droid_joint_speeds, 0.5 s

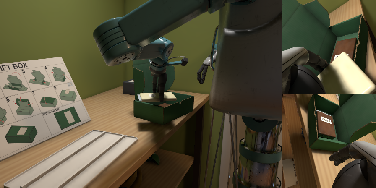R joints -20 97 -11 118 91 -31 -24, 325 -382 943, -12 -13 -98, 67 72 -17, 96, tips 15 -12 123, 22 107 124, 4 107 125. L joints 61 31 -89 115 33 -59 44, 383 12 928, 0 0 -100, -67 74 0, 91, tips 15 4 124, 21 -101 125, 4 -101 126. Torso joints 398. Base. Camera -159 844 1181, 59 -77 -24, -80 -61 0

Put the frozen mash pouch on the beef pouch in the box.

[0.00, 0.00, 0.00, 0.00, 0.00, 0.00, 0.00, 0.00, 0.000, 0.000, 0.000, 0.000, 0.000, 0.000, 0.000, 0.000, 0.000, -0.16, -0.60, 0.11, -0.31, -0.42, -0.64, 0.68, 0.21, 0.000, 0.000, 0.000, 0.000, 0.000, 0.000, 0.000, 0.000, 0.000, 0.001, 0.000, 0.000, 0.000]
